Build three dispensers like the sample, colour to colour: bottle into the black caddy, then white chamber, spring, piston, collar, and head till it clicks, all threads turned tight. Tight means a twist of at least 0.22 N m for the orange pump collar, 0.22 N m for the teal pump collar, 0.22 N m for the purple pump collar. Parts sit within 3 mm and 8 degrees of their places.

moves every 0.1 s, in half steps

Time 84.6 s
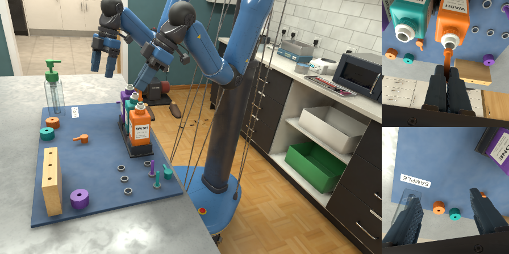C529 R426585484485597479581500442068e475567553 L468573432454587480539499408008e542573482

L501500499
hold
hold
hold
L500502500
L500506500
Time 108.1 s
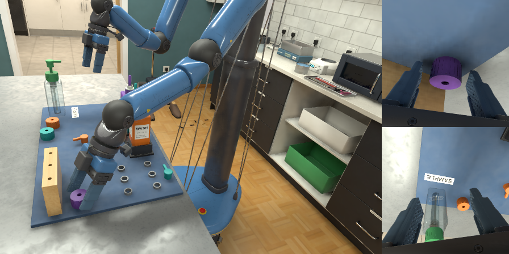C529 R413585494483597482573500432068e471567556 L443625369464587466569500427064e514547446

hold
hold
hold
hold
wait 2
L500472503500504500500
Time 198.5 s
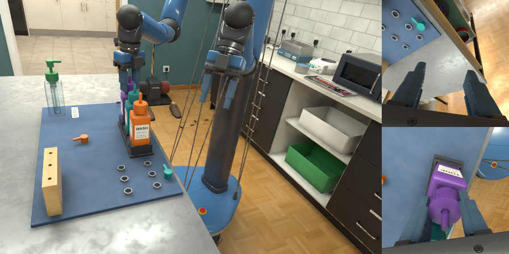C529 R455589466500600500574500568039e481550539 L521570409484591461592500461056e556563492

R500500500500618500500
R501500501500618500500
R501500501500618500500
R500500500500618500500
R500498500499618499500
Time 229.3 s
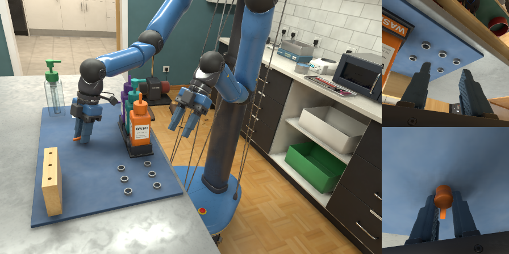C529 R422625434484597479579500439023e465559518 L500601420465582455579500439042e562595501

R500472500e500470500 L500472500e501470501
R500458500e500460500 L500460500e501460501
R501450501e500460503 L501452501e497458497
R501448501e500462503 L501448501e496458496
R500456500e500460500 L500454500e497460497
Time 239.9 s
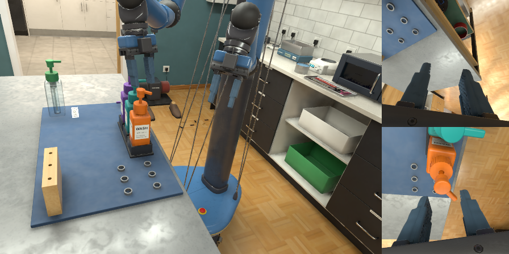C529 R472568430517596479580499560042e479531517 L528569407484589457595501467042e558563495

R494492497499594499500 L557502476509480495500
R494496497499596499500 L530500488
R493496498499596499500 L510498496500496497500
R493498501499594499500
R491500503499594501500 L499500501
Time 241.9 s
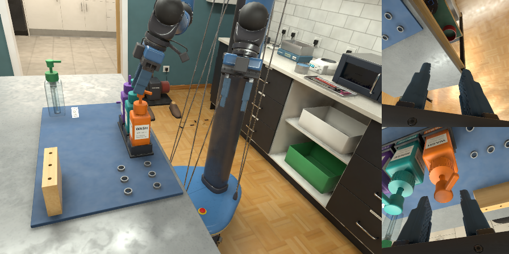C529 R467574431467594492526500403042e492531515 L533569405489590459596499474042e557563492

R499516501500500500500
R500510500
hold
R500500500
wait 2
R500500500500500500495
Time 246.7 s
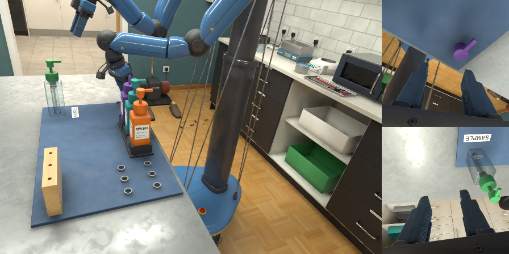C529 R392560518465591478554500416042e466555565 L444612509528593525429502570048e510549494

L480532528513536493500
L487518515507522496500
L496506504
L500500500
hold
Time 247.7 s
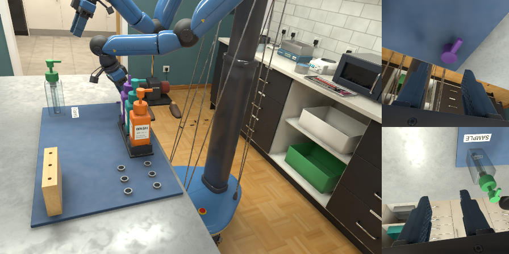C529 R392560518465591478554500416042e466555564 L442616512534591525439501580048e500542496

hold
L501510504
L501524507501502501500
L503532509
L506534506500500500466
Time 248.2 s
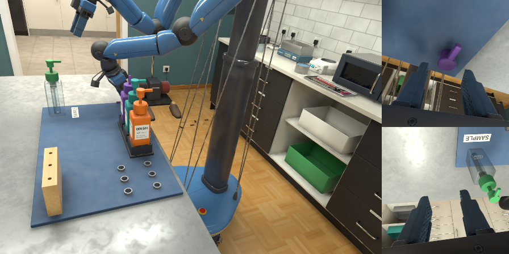C529 R392560517465591478554500416042e466555564 L443621513534591526440500580048e498541496

L504528504
L501516501
L500506500
hold
hold
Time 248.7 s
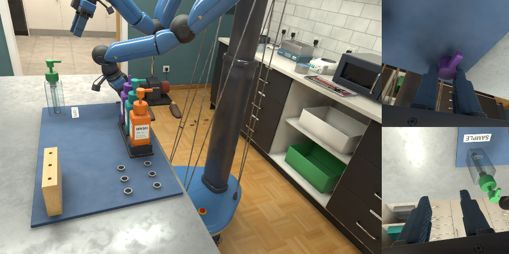C529 R392560518465591478554500416042e466555564 L443624513534591526440500580024e497539496

hold
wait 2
L500480500499490501500
L499460499496474501500
L500448494493454504500
L499442490490436504500
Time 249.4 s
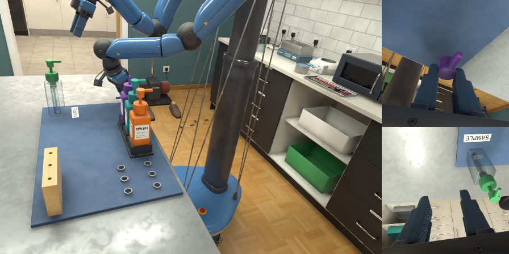C529 R392560518465591478554500416042e466555564 L442617513527592528426501567023e505546495

L499436484489422503500
L498432474487414504500
L499432467487408504500
L501434460490404504500
L501436455493404504500
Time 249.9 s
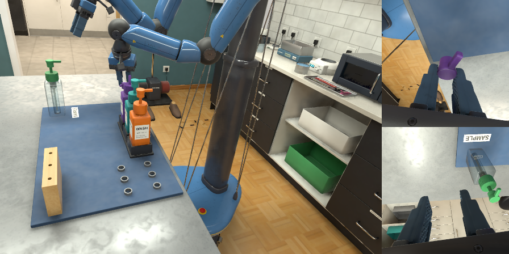C529 R392560518465591477554500416042e466555564 L442599505498596528400501492023e522555493

L504438452494404506500
L505438448497406506500
L508440445500406508500
L508444442501406510500
L511446439501406510500
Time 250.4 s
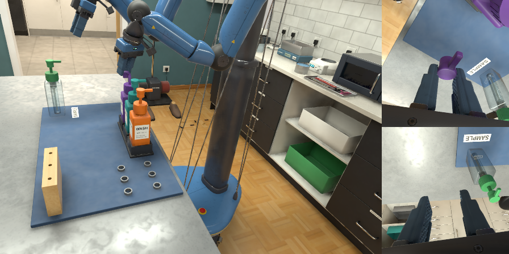C529 R392560517465591478554500416042e466555564 L444583491472595513444495417023e533559492

L513448438503406511500
L515454435503406511500
L520462431503406511500
L524472430505406511500
L525484437504418510500
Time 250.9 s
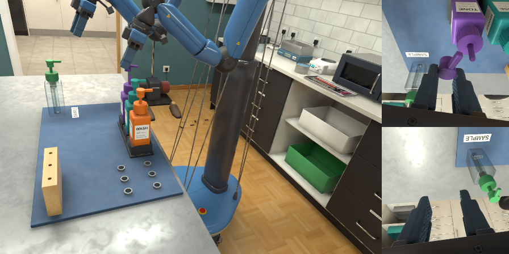C529 R392560518465591478554500416042e466555564 L449571472463592485530497405023e538560492

L521494450504436507500
L513498468503458506500
L506500486
L501500499500496500500
hold
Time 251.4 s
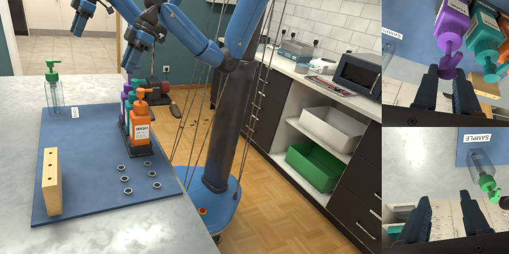C529 R392560517465591478554500416042e466555564 L452571465466591475560500420023e539561491

hold
L500500500
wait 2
L500504500500502500500
L500510500
L501512499
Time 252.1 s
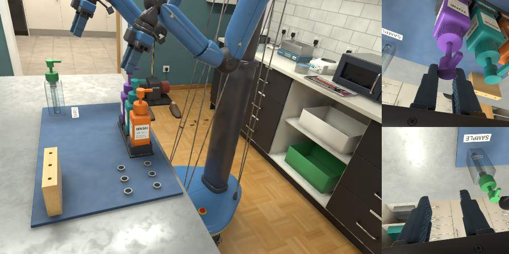C529 R392560518465591478554500416042e466555564 L452572465466591475559500419023e539561492

L501510499
L500508500
L500508500
hold
hold
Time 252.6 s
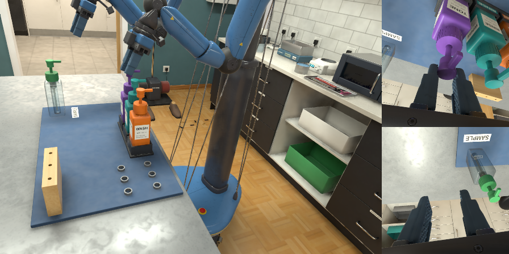C529 R392560518465591478554500416042e466555564 L452574465465590475559500419023e540561492

hold
L500508500
L500514500
L501520499
L501524499
L501530499500500497500
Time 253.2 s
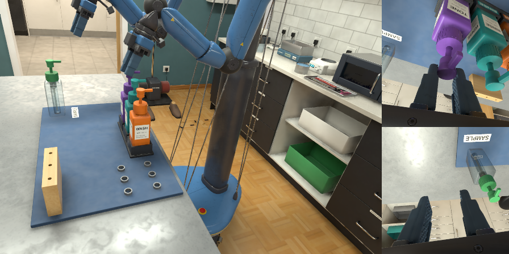C529 R392559518465591477554500416042e466555564 L452575465465590475559501420023e541561492

L501534499
hold
L500526497
hold
hold
L500514497
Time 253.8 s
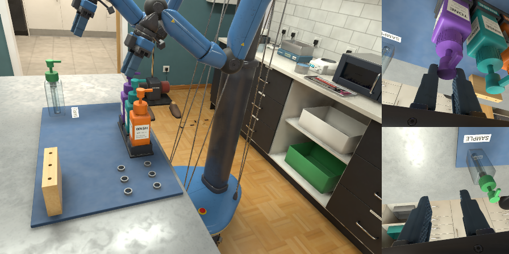C529 R392559518465591477554500416042e466555564 L452576465465590474559500420023e542561492

L500506497502500496518
L500504497
hold
hold
L500498500
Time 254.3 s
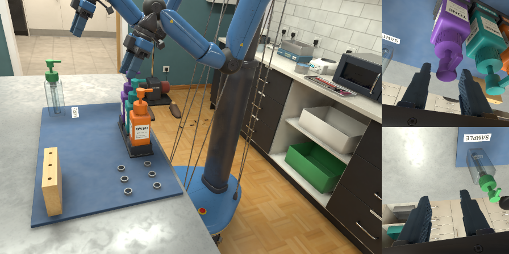C529 R392560517465591478554500416042e466555564 L452576464467591475559500420041e541561492

hold
hold
hold
hold
L500476500500502500500
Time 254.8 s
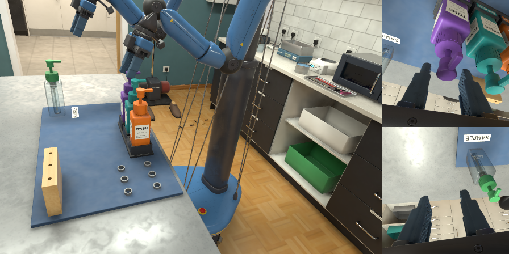C529 R392560518465591478554500416042e466555564 L452576464466591475559500420041e541561492

L506452503499506501538
L531452512500514503500
L562468521500520503500
L589504529500524500500
L605538535500526500500
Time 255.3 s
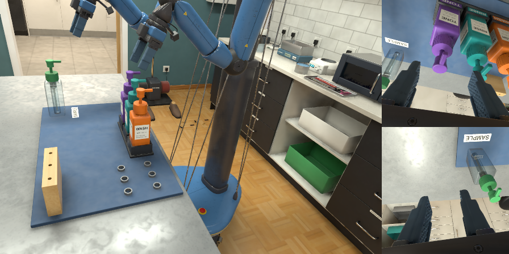C529 R392560518465591478554500416042e466555564 L461567468462590479549500413070e550562493

L611562535500528500500
L604568533500528497500
L581558527500522497500
L556544521501516499500
L528524512
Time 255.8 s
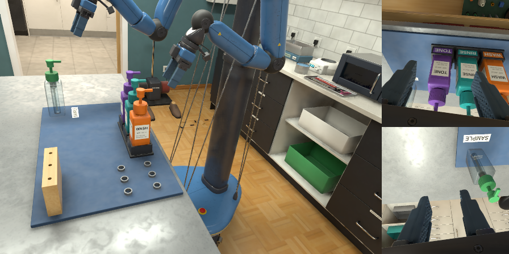C529 R392559518465591478554500416042e466555564 L488583477459591489526500404079e585558502

L508508503499502499500
hold
hold
hold
hold
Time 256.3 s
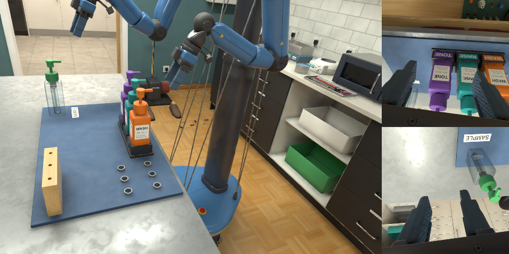C529 R392560517465591478554500416042e466555564 L489584477459591489525499403079e587557502

hold
hold
hold
hold
hold
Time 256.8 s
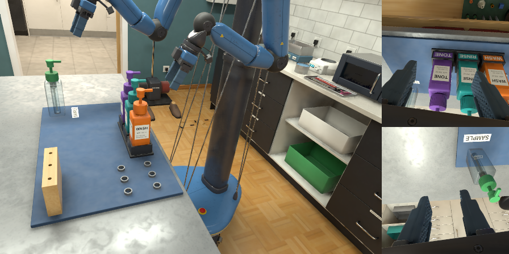C529 R392560518465591478554500416042e466555564 L489584477459591489525499403079e586558502

hold
hold
hold
hold
hold
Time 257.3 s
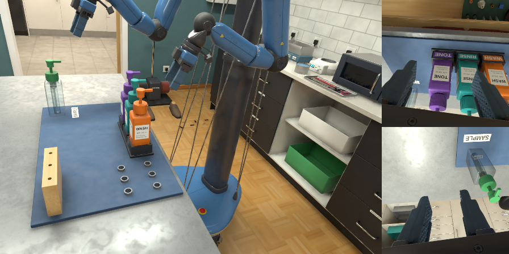C529 R392560518465591478554500416042e466555564 L489584477459591489525499403079e586558502

done
